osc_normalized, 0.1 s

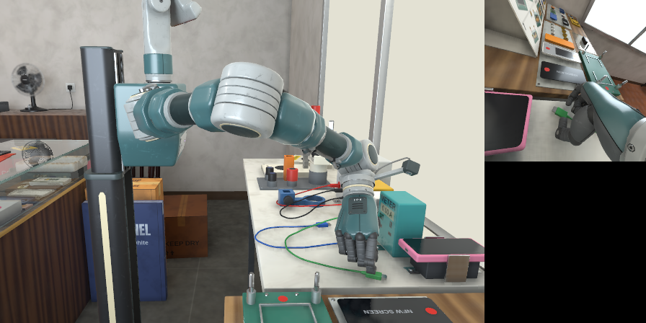R 510 -389 17, 18 -10 -98, -44 -90 1, 15, tips 17 26 106, 17 68 108, 6 44 74, -10 40 66, -22 39 60. Base. Camera 233 -970 358, 5 97 -22, 100 -5 1

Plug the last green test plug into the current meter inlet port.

[-0.004, 0.002, -0.004, 0.000, 0.000, 0.000, 0.67, 0.000, 0.000, 0.000, 0.000, 0.000, 0.000, 0.000, 0.000, 0.000, 0.000, 0.000, 0.000, 0.000, 0.000, 0.000, 0.000, 0.000, 0.000]
